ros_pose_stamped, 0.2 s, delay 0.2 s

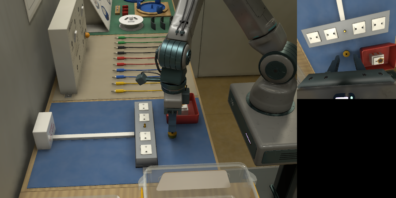R 433 179 58, -1 0 -100, -13 -99 0, 44. Base. Camera 552 948 718, -5 -80 -60, -100 7 -1
pose: {position: {x: 0.4331, y: 0.1789, z: 0.0581}, orientation: {x: 0.998, y: -0.066, z: -0.004, w: 0.001}}
gripper: {position: 0.0439}
base: {forward: 0.0000, left: 0.0000, turn_left: 0.000}

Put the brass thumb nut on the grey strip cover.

pose: {position: {x: 0.4321, y: 0.1791, z: 0.0530}, orientation: {x: 0.999, y: -0.046, z: -0.002, w: 0.001}}
